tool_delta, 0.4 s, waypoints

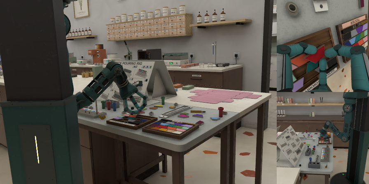R -1 312 1180, 51 83 -21, 4 -27 -96, 25, tips 0 -25 137, 12 7 132, -20 11 136. Base. Camera 362, -1 18 98, 100 5 0

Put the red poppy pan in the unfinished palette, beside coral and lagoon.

R495502515500501500486t500507496i500500500m508495495 B500500500
